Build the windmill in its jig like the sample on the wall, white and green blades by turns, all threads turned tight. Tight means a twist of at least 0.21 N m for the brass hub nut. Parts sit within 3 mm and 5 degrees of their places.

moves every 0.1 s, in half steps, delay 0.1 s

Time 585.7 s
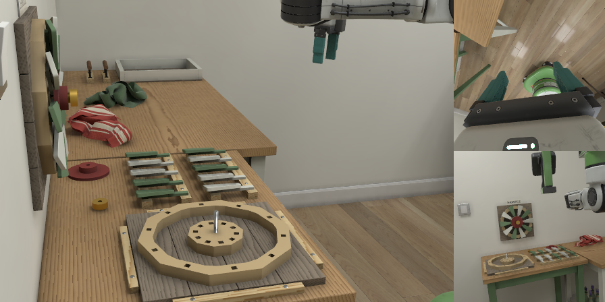C519 R572566644496600499551503586094e543520569

hold
R500494500
R500480500e500482500
R500464500e500464500
R500452500e500452500
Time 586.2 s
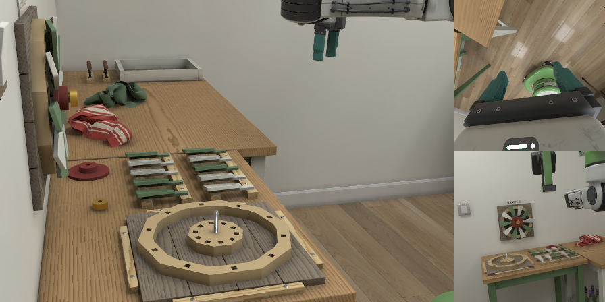C519 R572562644496600499551503586094e543516569

R500448500e500452500
R500448500e500454500
R502456499e500456500
R502468499e502462499
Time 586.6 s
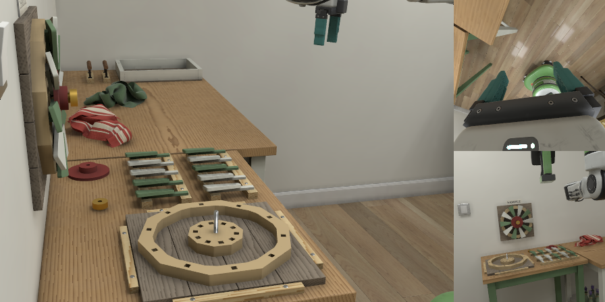C519 R572552644496600499551503586094e543506569

R500484500
hold
hold
hold
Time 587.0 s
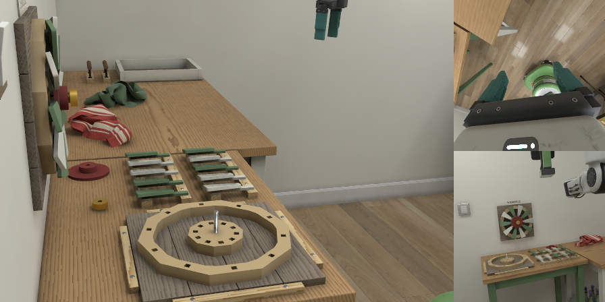C519 R572550644496600499551503586094e543503569

hold
hold
B502498505
B506494514
B511489524
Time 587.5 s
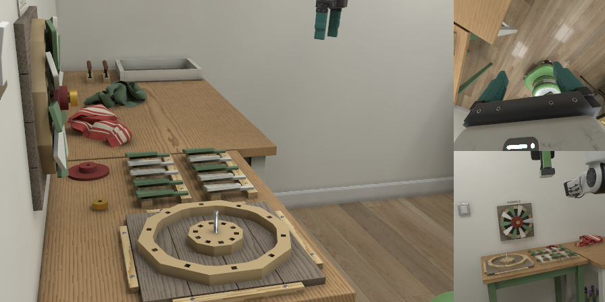C519 R570550643496600499550503586094e542503567

B516485534
B520481543
B524477552
B527474560
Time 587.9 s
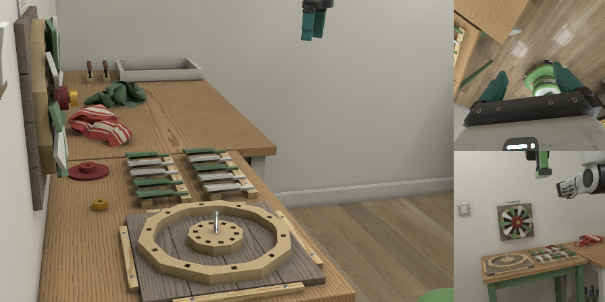C519 R555550632496600499540503592094e535503552

B531472566
B533470571
B535468575
B536467578
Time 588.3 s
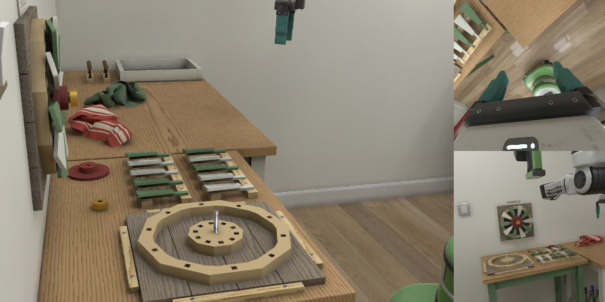C519 R535550613497600498523503597094e530503533

B537467578
B537467578
B536468576
B533470572
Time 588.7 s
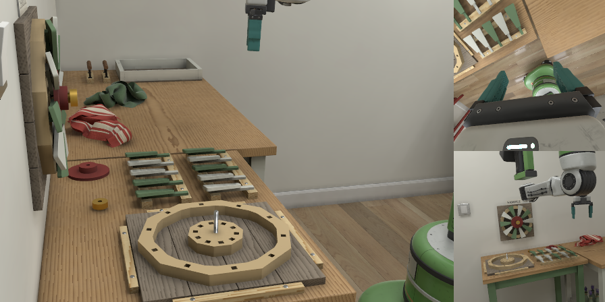C519 R514550582497600497499503600094e528503503

B531472567
B528474561
B525476554
B521480546
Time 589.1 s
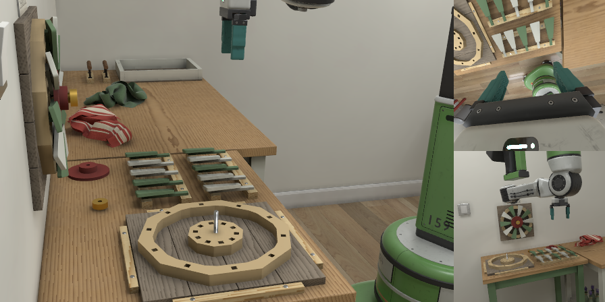C519 R501550548498600497476503597094e534503472

B516484536
B512489526
B507493516
hold
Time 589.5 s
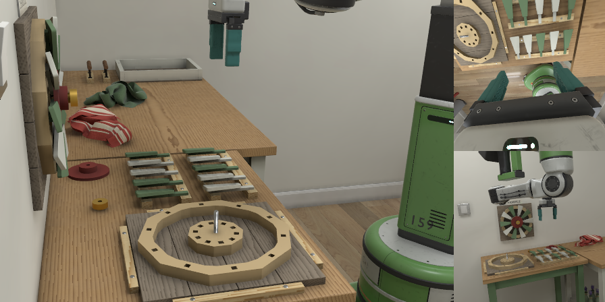C519 R498550533498600496467503594094e537503462

hold
hold
hold
hold
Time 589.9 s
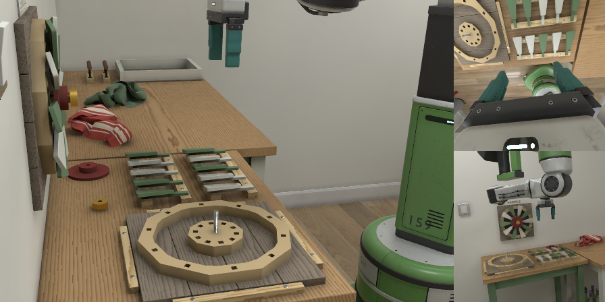C519 R498550532498600496466503594094e537503462

R503502495500492500460e505480496
R502506489499480503460e513470489
R503514484497462505460e515480489
R503522484497444505500e510498492
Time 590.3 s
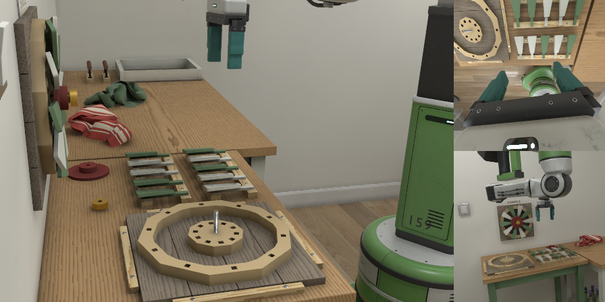C519 R498551531497600495456503590092e539500461

R502528482496428508460e510508492
R504532480496418512465
R504536482496412514500
R503536484498410513500
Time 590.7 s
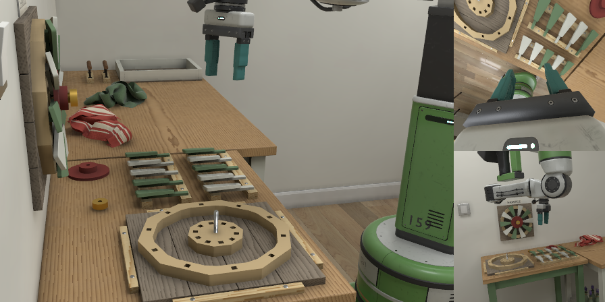C519 R499558526494599490412499547052e542502459

R501538485499410515500
R501538483499410515500e506524498
R503540484499410517500
R503540484500412519500
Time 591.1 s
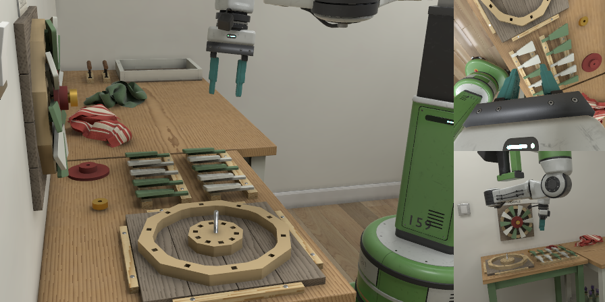C519 R499567523491598484402488482044e543509459

R504542486501412521500
R502544487503412522500e509530501
R502548487503412522500e506518500
R501550485504412524500e511532501
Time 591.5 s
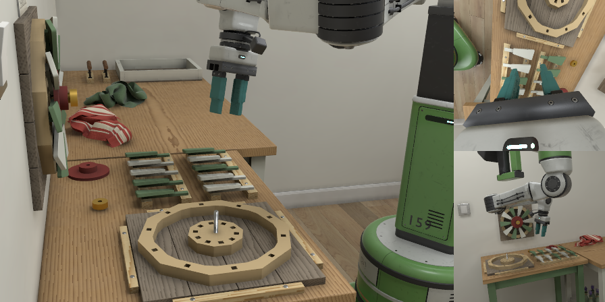C519 R500575520488597480430477433044e545515459

R502554487505412526500
R502558487505414526500
R502566489506418525500
R502570489506426525500
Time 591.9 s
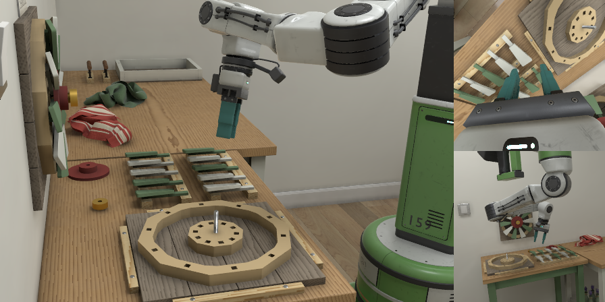C519 R500589517485595474496473404044e550531460

R502566493504448520500
R501554497502470512500e516538511
R499534498
R500518500501496502500
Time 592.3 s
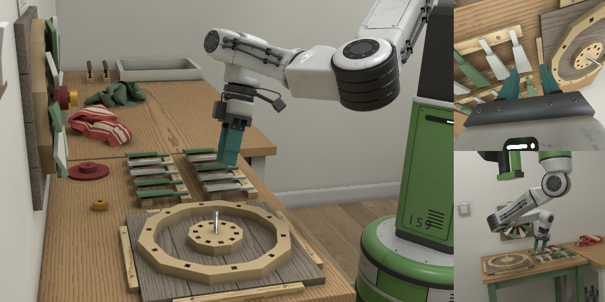C519 R500601516483594471525476406044e554540462

hold
hold
R500498500
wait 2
R501508502
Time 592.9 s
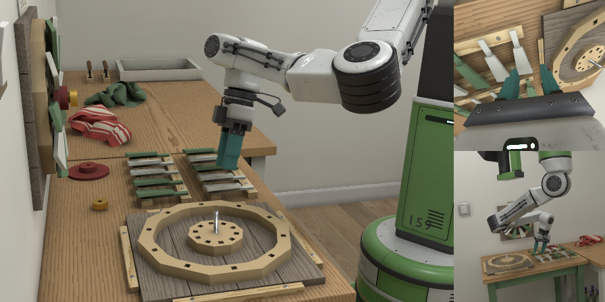C519 R500602515482594471525476406044e555541462

R501518502
R501536504
R502548506
R504548505
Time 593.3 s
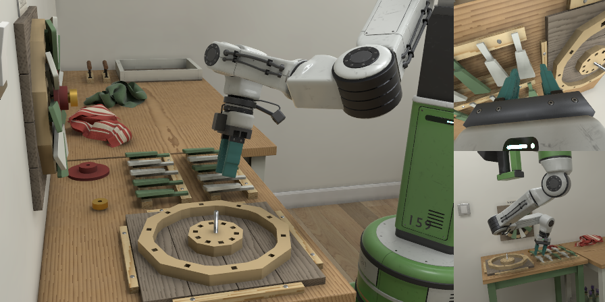C519 R501608516483594471525476406044e556543463

R503540503500502500466
R501528502
R500516500
hold
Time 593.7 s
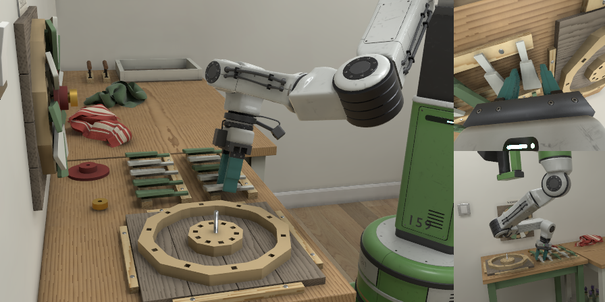C519 R501616517482594471524476406044e557547465

hold
hold
hold
hold
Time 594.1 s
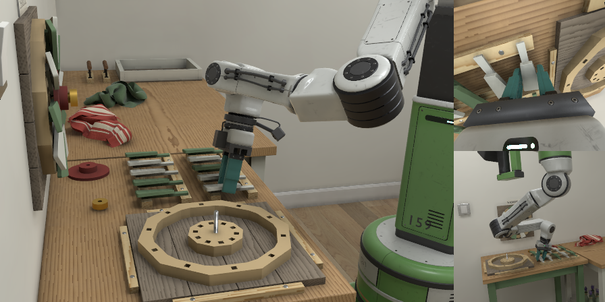C519 R501616517482594471525476406032e557548465

hold
R500486500e491490499
R499472498e489482493
R498452494499508498500
R493438485500522500500
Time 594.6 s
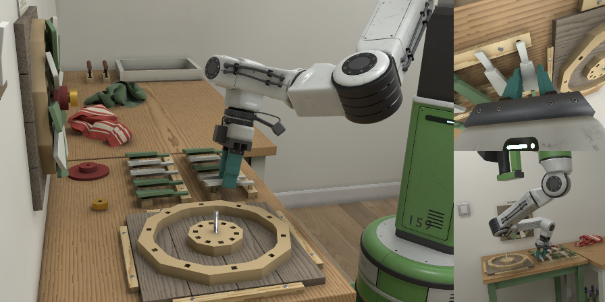C519 R501610516482594471522476406032e556544463

R486442465500548500500
R479456444500572500500
R476468434500588500500e562400439
R476478434500592500500
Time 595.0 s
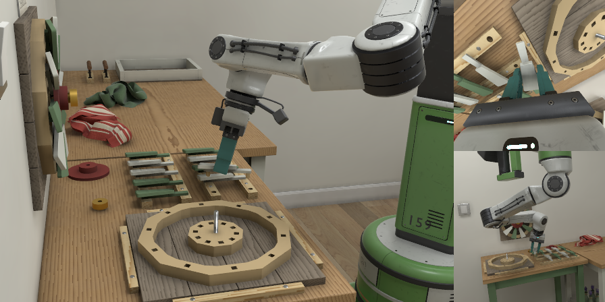C519 R497600506471594483476476406032e564527452

R477486438500586500500
R481492443502580499500e538426476
R483498449500574500500e526434483
R484504453501568502500e520462491
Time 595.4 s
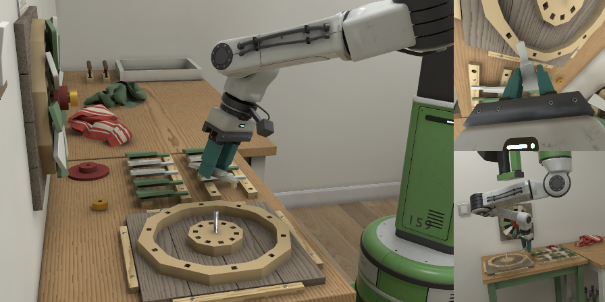C519 R492598494467594502427476436032e573511447

R487508454501564502500e520488496
R488516460500556500500e514506497
R492528469500546500500e509528501
R496532480500530500500e503532503
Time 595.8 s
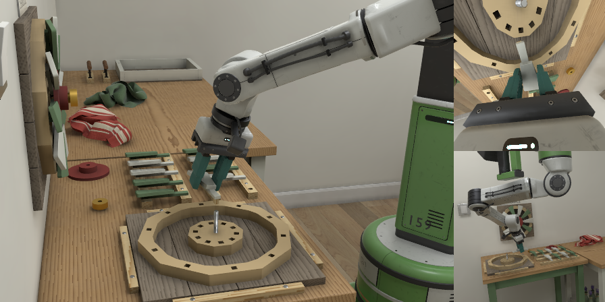C519 R490602485471594516408476470032e576512446

R499522492e501516502
R500510500
hold
hold
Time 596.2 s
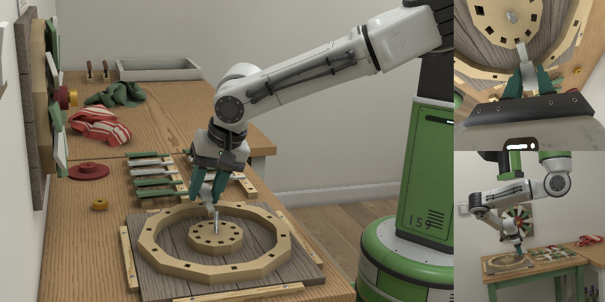C519 R489605484471594517406476475032e576514446

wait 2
R501504502500502500500
R503508501
R503512501501502502500
R502512499
R502512499
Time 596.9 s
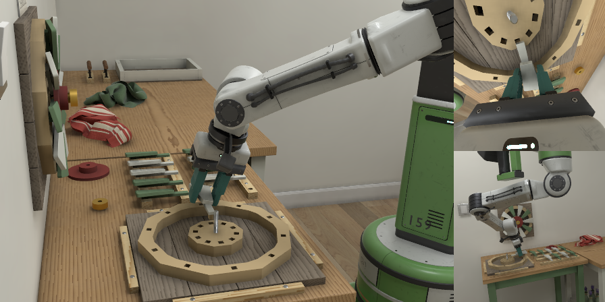C519 R490607484471594518406475476032e576516447

R500512500
R501514502
R501516502
R500512500
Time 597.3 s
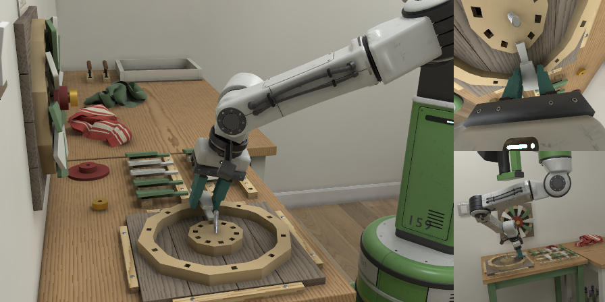C519 R490610484471594518406475476032e576518447

R500508500
hold
R500502500
hold
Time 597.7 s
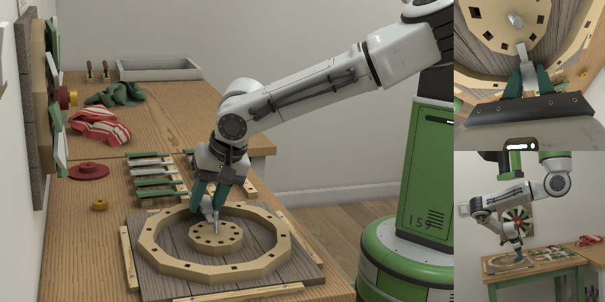C519 R490611484471594518406475476032e576519447

hold
R500502500500500500510
R500502500498500501509
hold
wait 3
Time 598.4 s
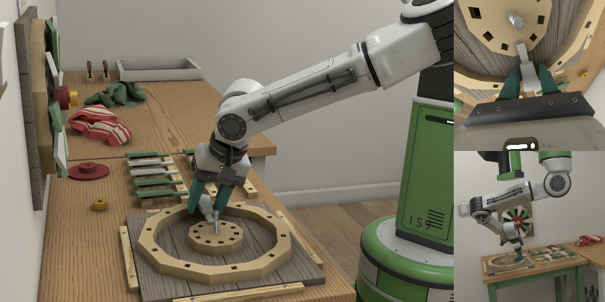C519 R490612484471594517406475476041e576519447

R500492500
R500482500
R499466503501496497500
R496448506501492497500e492456494
R486440515501476496500e484460497
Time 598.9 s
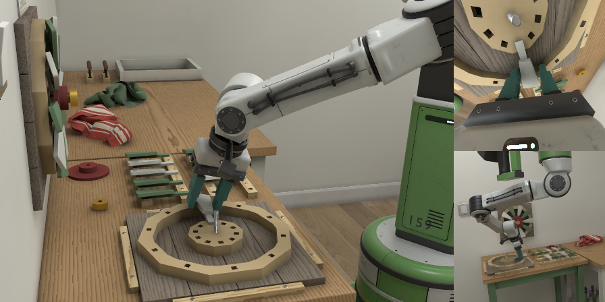C519 R490607484471594517406476474041e575514446

R473442526499450490500e462480506
R464456537498430488503e446504514
R457470542497420491500e431514521
R455484543498416494500e419514529
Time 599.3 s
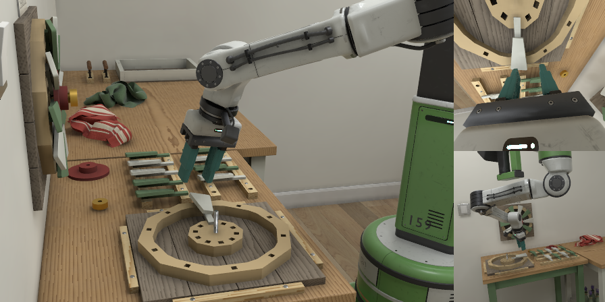C519 R484596490473596505422481441041e565513449

R454494545497414497500e411510536
R456504544496412501500e411516543
R456512544496414506500e414526550
R457522542495418510500e418534557
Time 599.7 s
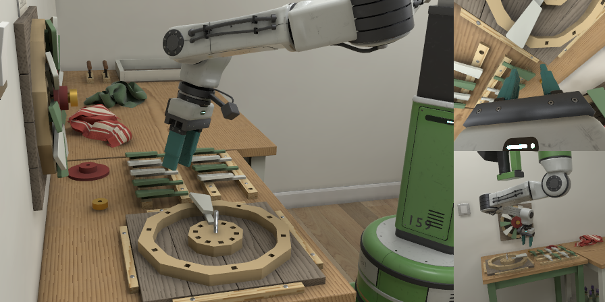C519 R474595500476596486472480406044e547517458

R460534539494424513500
R470544531495440510500
R483544518496464508500
R492536507497484505500
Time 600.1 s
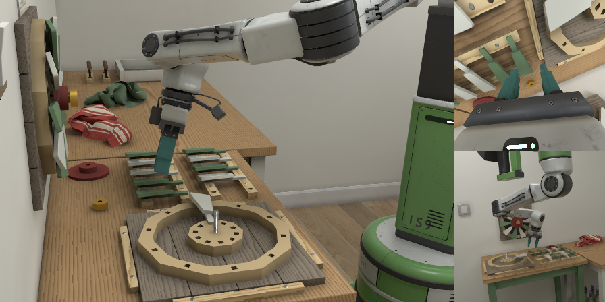C519 R466603507480594472521476405044e535526469

R499522503
R500510500
R500502500
hold
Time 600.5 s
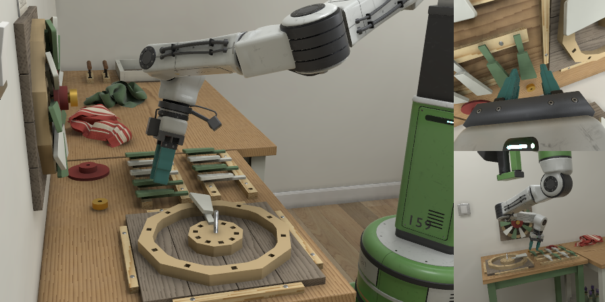C519 R466607507479593470525476406044e535528470

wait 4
R500498500
hold
hold
hold
R502510499
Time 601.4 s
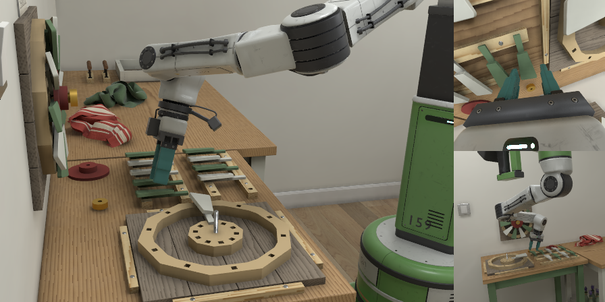C519 R466607507479593470525476406044e535528470

R502520499
R502532499e498512507
R502538499500500500466e500514506
R502532499
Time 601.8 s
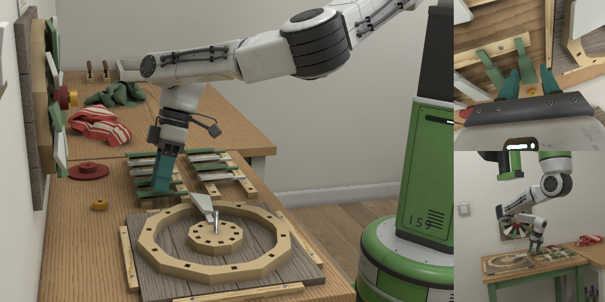C519 R466614507479593470525476406044e535530471

R500518500
hold
hold
hold
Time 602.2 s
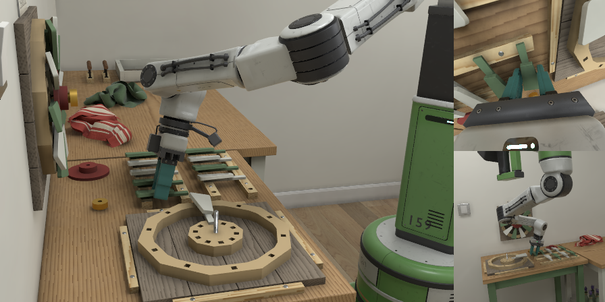C519 R466616507479593470525476406032e535532471

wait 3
R502490499
R502476499
R501456497500502500500
R502444489500510500500
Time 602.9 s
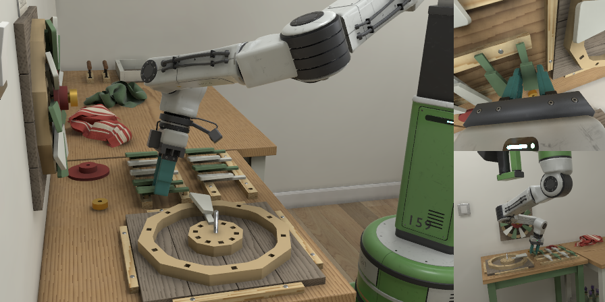C519 R466611507479593470525476406032e535529470

R513444462500532500500e533450455
R524452435500554500500
R533466415500570500500
R534480408499578498500
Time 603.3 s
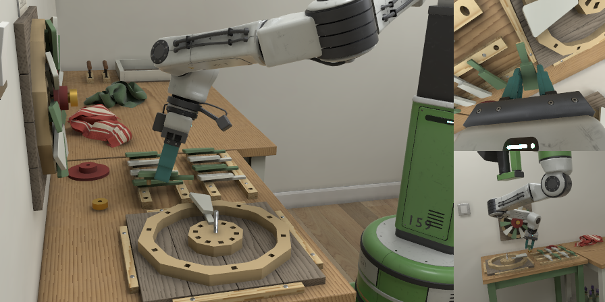C519 R471601495470593479490476404032e549519457

R535496410499578498500e600466447
R534510419500572500500e586466460
R526522439501554502500e556484479
R514532461500534500500e531506492
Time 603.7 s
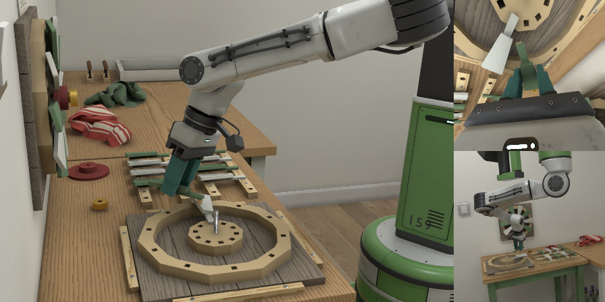C519 R477602478464593496445476420032e566513449

R508530485500516500500e510514499
R504518494500506500500
R502506499
hold
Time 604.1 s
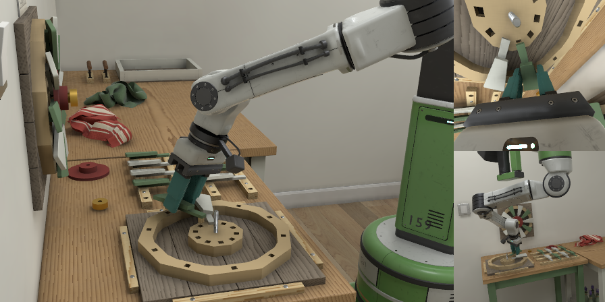C519 R478607476464593499439476425032e568515448

hold
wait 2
R498502501
R498504501500502500500
R498508501
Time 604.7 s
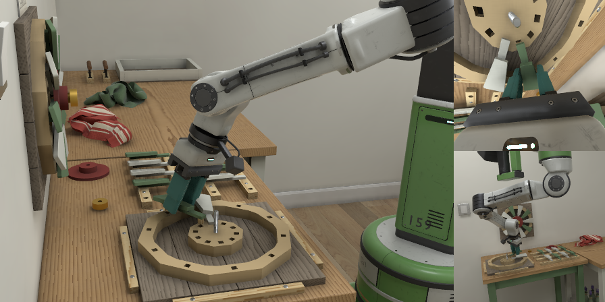C519 R478607476464593499439476425032e568515448

R500512500
R501514502
R501514502
R500512500
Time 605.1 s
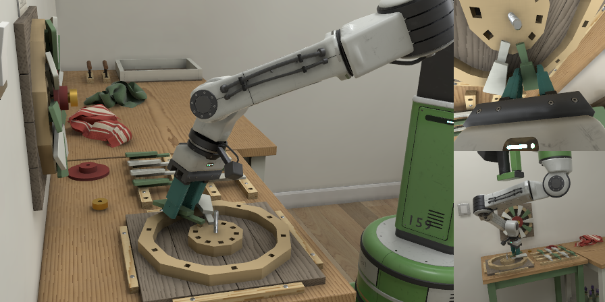C519 R478610476464593500438476425032e567517449

R500508500
R500504500
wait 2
R500502500500500500510
R500502500500500500509
hold
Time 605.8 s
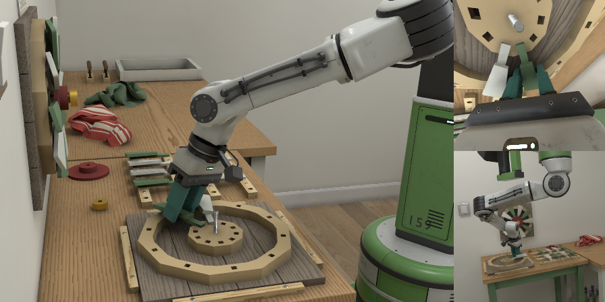C519 R478611476464593499438476425032e567518449

hold
hold
hold
R501492502
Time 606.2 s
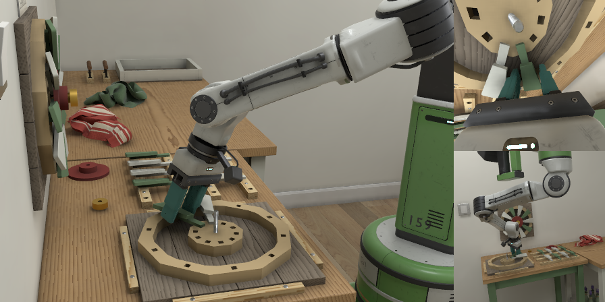C519 R478612476464593499438476425041e567518449

R501480502
R502460506500498500500
R505442515500492500500e502458493
R514436542501480497500e489454498
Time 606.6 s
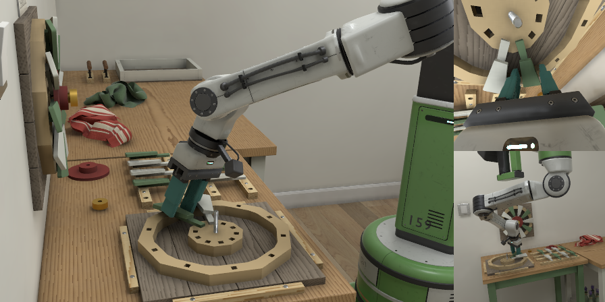C519 R478607476464593499439476425041e568516449

R526444578502462493500e472460503
R536458606501448491503e448484515
R541474621500440494500e427506529
R542492625501438496500e416526539
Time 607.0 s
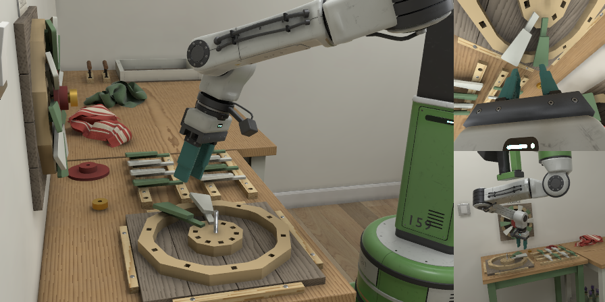C519 R483596491469595492459478412041e562508449

R541504628499436496500
R541518621497438497500
R538534614496444501500
R532546588496454501500e432570574
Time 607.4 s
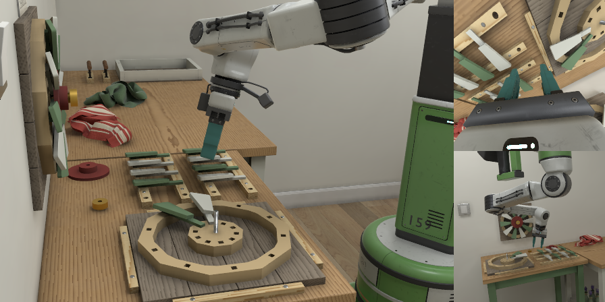C519 R493597520479595477507478403044e539522464

R519550557496470501500
R510542528498484501500
R504526511
R501512502
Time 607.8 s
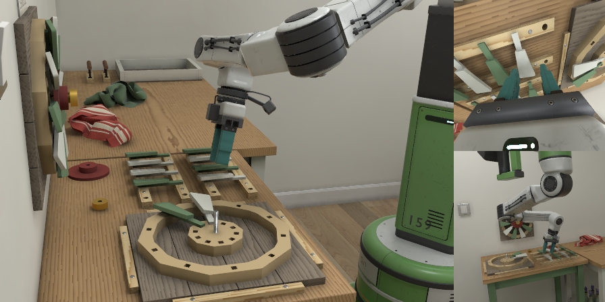C519 R497607531483594471526476406044e533531473

hold
hold
hold
R502508499
R502520499
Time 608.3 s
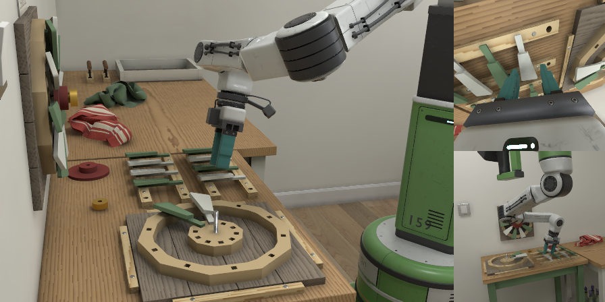C519 R497608531483594471525476406044e534532473

R502532499
R502538499500500500466
R501530497
R502518499
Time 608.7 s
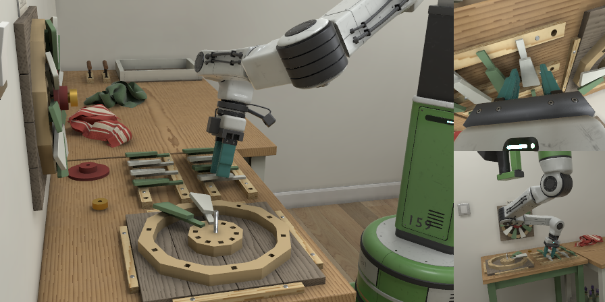C519 R497615531483594471525476406044e535536474

hold
hold
hold
hold
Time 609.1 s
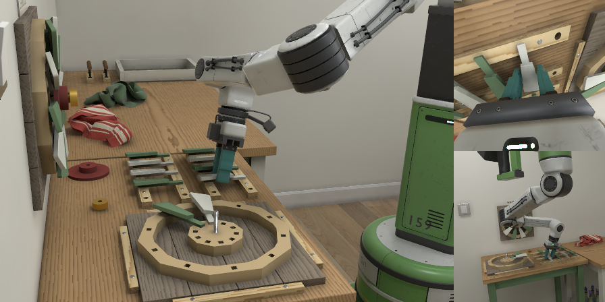C519 R497616531483594471525476406032e535536474

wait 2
R500488500e493488498
R500472500
R498454494500502500500
R494442481500504500500
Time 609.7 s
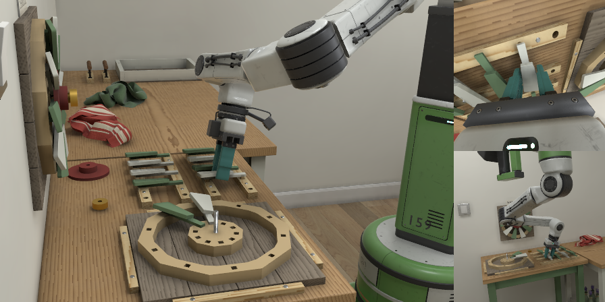C519 R497612531483594471525476406031e534533472

R483442449500506500500
R472452417500510500500e540438444
R463464390500514500500e555436439
R457474379500516500500e563444443
